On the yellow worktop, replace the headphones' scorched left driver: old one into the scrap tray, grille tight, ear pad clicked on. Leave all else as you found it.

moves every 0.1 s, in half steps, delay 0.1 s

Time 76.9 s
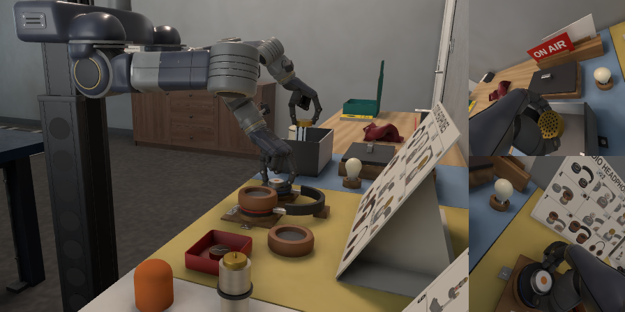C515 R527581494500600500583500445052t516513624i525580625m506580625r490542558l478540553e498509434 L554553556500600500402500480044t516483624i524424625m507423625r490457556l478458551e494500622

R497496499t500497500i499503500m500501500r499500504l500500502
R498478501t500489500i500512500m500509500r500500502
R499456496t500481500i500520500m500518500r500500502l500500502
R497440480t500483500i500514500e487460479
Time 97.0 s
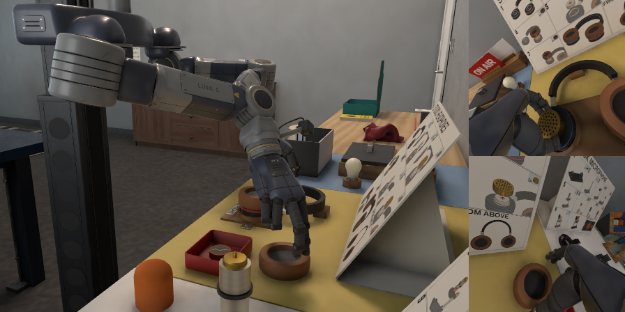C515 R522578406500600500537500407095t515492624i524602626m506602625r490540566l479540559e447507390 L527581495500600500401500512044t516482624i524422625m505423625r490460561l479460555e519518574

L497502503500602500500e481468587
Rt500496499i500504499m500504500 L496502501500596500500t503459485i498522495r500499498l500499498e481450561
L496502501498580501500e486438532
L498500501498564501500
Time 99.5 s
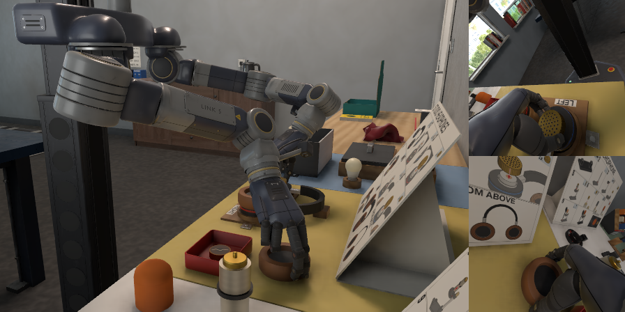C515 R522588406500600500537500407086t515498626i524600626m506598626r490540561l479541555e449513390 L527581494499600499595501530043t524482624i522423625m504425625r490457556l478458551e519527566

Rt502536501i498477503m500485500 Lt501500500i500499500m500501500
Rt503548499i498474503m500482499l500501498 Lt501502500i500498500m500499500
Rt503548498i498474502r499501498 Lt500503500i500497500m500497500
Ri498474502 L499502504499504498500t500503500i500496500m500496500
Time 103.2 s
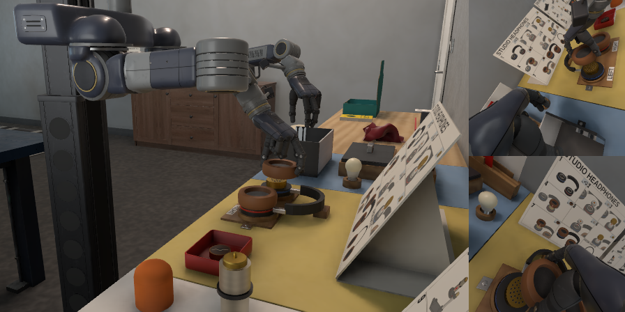C515 R529570487500600500584500445085t514497625i524599626m506595626r490543556l478541551e493507425 L550552548500600500456500590072t515497624i524410625m506409625r490460566l478460559e488510628

hold
L497498497
hold
hold
R494504521
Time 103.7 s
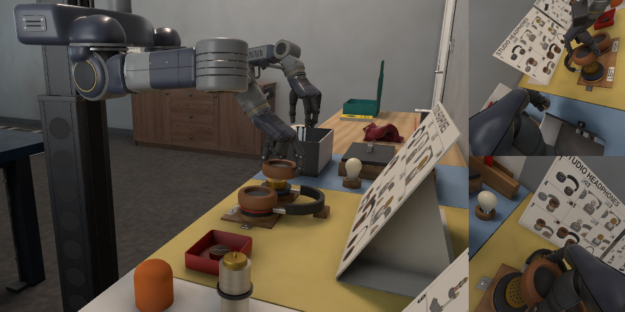C515 R529570486500600500584500445085t514497625i524599626m506595626r490543556l478541551e493507425 L550552548500600500456500590072t515497624i524410625m506409625r490460566l478460559e488510628

R493510541
R493520542t504545499i497475502
R492526532
R495524516e509512520
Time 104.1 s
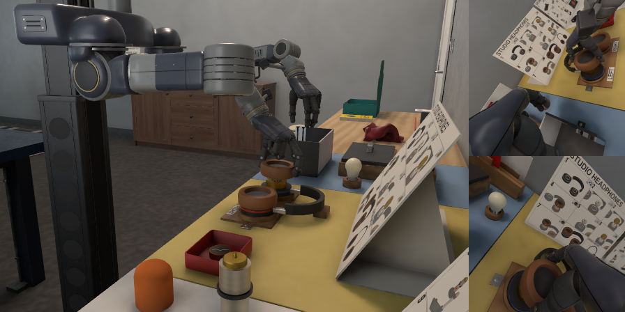C515 R528571492500600500584500445085t514497625i524599626m506595626r490543556l478541551e497509431 L550552548500600500456500590072t515497624i524410625m506409625r490460566l478460559e488510628

R497522503e504506511
R497518499
R497516499
R499514498
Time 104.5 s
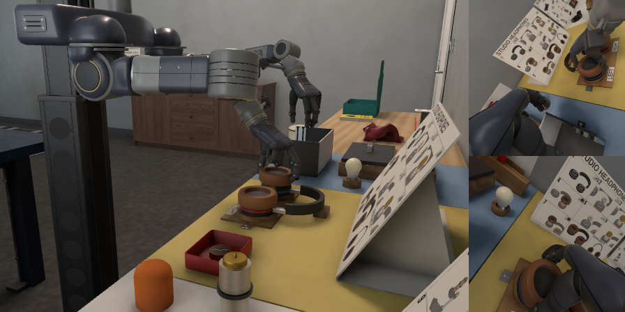C515 R528577495500600500584500445085t515496625i523598627m506594627r490543556l478541551e498512434 L550552548500600500456500590072t515497624i524410625m506409625r490460566l478460559e488510628

R497514499
R497512499
R498514501
R498516501
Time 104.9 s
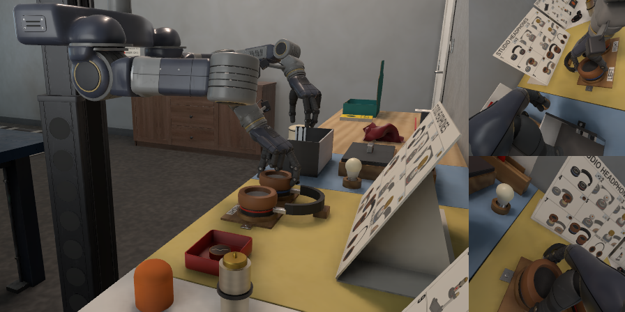C515 R528580495501600500583499445085t514496625i523598627m506594626r490543556l478541551e498513434 L550552548500600500456500590072t515497624i524410625m506409625r490460566l478460559e488510628

R496520499
R496522499
Rt503548498i499477502m500484499
R496514501
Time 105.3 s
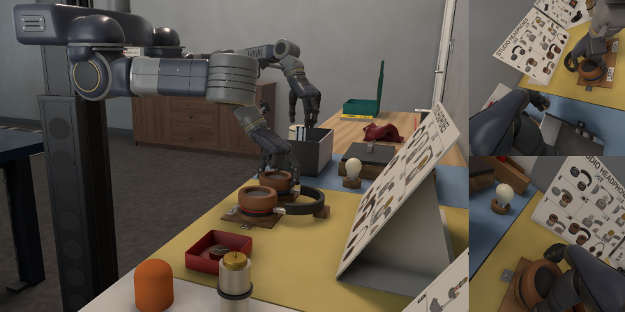C515 R528580495502600500583498445085t514496625i523598627m505594626r490543556l478541551e498514434 L550552548500600500456500590072t515497624i524410625m506409625r490460566l478460559e488510628

R496508499
R497500499
R497494499
R496492501
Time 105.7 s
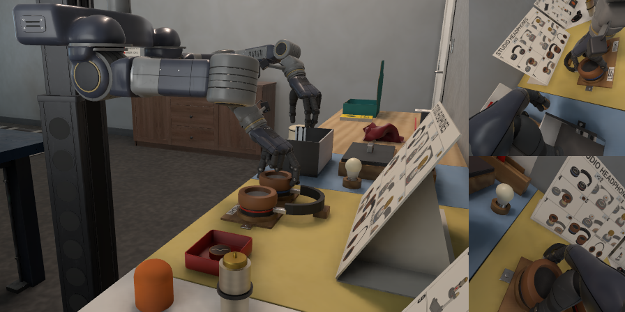C515 R528580495501600500583499445085t514496625i523598627m505594626r490543556l478541551e498514434 L550552548500600500456500590072t515497624i524410625m506409625r490460566l478460559e488511628

R496490501
R496490501501500502500
hold
hold
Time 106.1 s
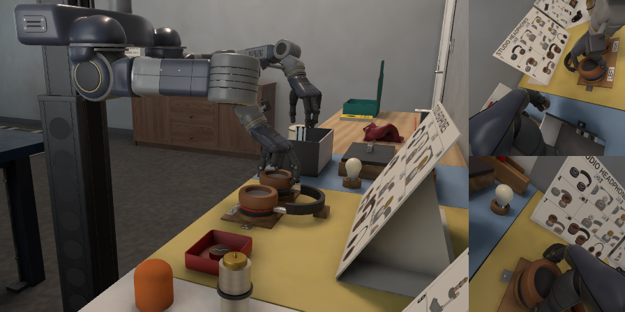C515 R528579495501600500583499445085t513497625i524599627m505595627r490543556l478541551e498513434 L550552548500600500456500590072t515497624i524410625m506409625r490460566l478460559e488510628

hold
R497502499
R497506499t503536501i499483503m500487499e501498502
R497508499t501512502i500495501m500496500
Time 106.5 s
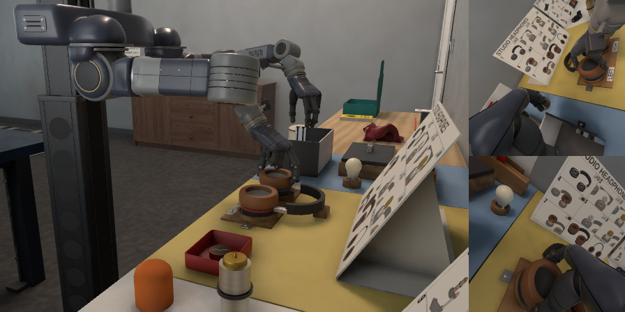C515 R528579495501600500583499445085t513497625i524599626m506595627r490543556l478541551e498513434 L550552548500600500456500590072t515497624i524410625m506409625r490460566l478460559e488510628

Rt500499500i500501500m500501500
Rt500498499i500502499m500502500
Rt500498500m500503501
Rt500498499m500503500
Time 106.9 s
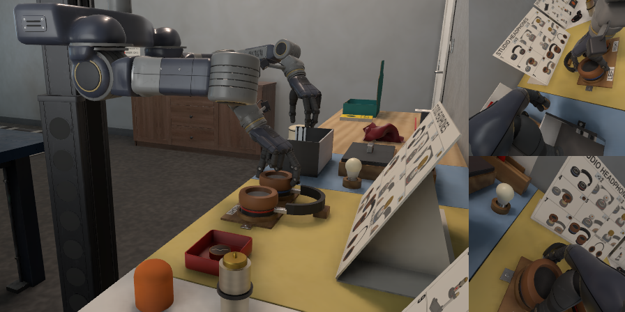C515 R528580495501600500583499445090t513494624i524600626m506597627r490543556l478541551e498513434 L550552548500600500456500590072t515497624i524410625m506409625r490460566l478460559e488510628

Rm500503500
hold
Ri500501500
hold
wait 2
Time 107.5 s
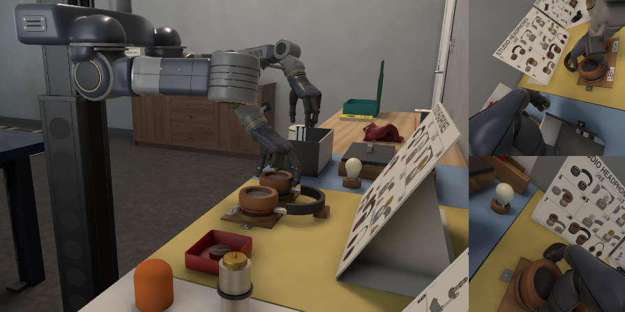C515 R528580495500600500583500445093t513492624i524600626m506600627r490543556l478541551e498513434 L550552548500600500456500590072t515497624i524410625m506409625r490460566l478460559e488510628

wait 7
Ri499499500
hold
hold
hold
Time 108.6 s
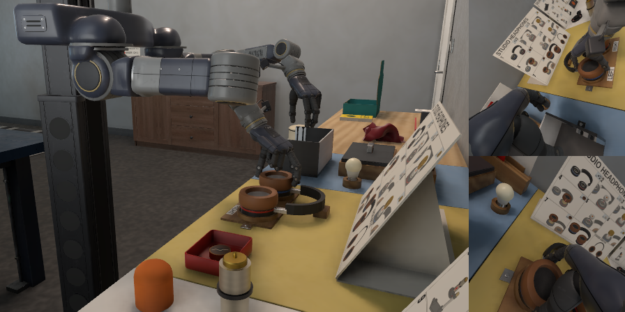C515 R528580495500600500583500445093t513492624i523600626m506600627r490543556l478541551e498513434 L550552548500600500456500590072t515497624i524410625m506409625r490460566l478460559e488510628

hold
Ri500501499
hold
hold
Ri501502499
hold
hold
hold
hold
Ri500503499
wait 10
Ri500501499
hold
hold
hold
hold
hold
hold
R498496501
R496478501
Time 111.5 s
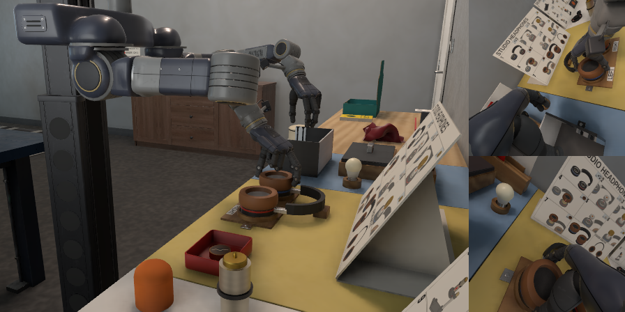C515 R528580495500600500583500445093t513492624i524600626m506600627r490543556l478541551e498513434 L550552548500600500456500590072t515497624i524410625m506409625r490460566l478460559e488510628

R496454499
R496432493e494464489
R493420485t501498500i500505498m500504499r500498503l500499503e489454480
R486422465t502497500i500507498m500505499r500499503e476436466
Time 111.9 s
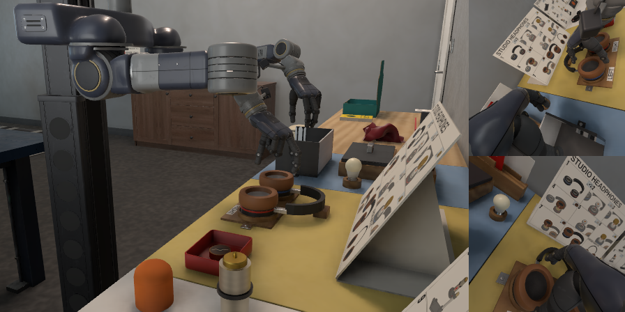C515 R527568495500600500583500445092t513492624i524598627m506600627r490543556l478541551e498508433 L550552548500600500456500590072t515497624i524410625m506409625r490460566l478460559e488510628

R476432441m501505499r500498507l501498506e459432442
R466444425t501498500i500506498r500500504l500499504e446448428
R464456417t501499500i500503499r500500504l500500502e438470422
R464462419r500500502l500500502e434482425
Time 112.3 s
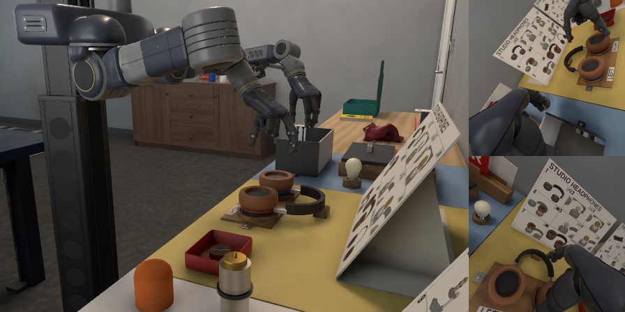C515 R521554482501600500583499445096t514488623i523604625m506605626r490541562l478539556e489495422 L550552548500600500456500590072t515497624i524410625m506409625r490460566l478460559e488510628

R467466429r500500502e439502432
R474474443e452524446
R481482458i500501500r500499502l501500502e464522462
R490490476
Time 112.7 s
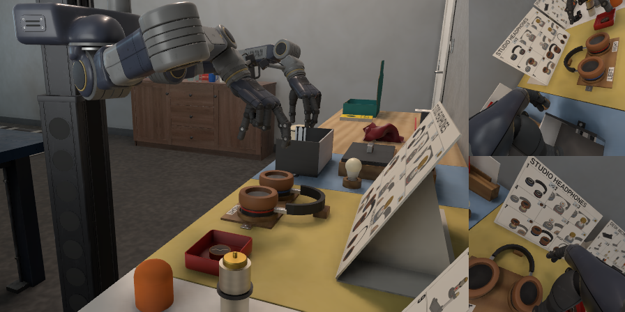C515 R515548467501600500583500445096t515488623i524605625m507606626r490541564l478539558e476496407 L550552548500600500456500590072t515497624i524410625m506409625r490460566l478460559e488510628

hold
Rm500501500
hold
hold
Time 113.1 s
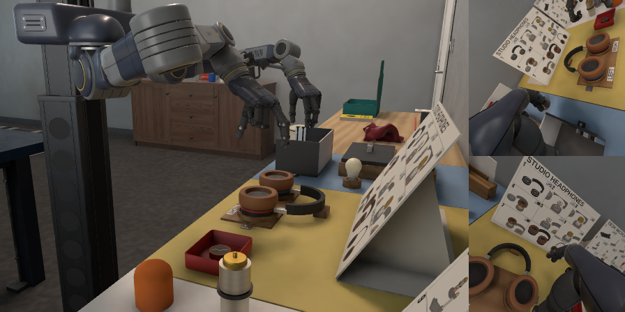C515 R515547465500600500583500445096t515488623i524606624m507606626r490540566l479539559e473497404 L550552548500600500456500590072t515497624i524410625m506409625r490460566l478460559e488510628

hold
hold
hold
hold
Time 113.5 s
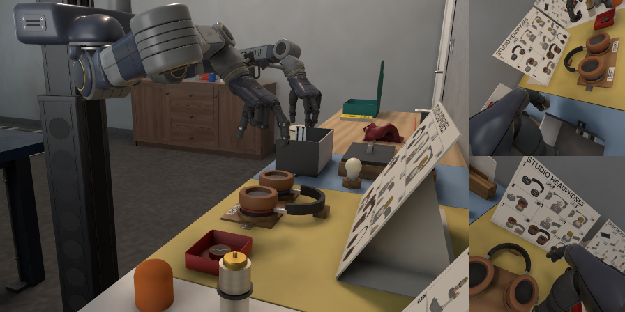C515 R515547465500600500583500445096t515488623i524606624m507606626r490540566l479539559e473496404 L550552548500600500456500590072t515497624i524410625m506409625r490460566l478460559e488510628

hold
hold
hold
hold
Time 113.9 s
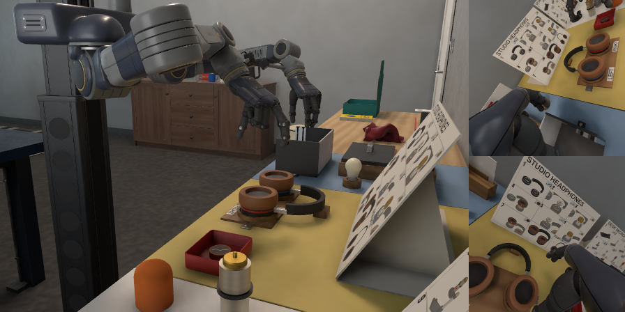C515 R515547465500600500583500445096t515488623i524606624m507606626r490540566l479539559e473496404 L550552548500600500456500590072t515497624i524410625m506409625r490460566l478460559e488510628

done
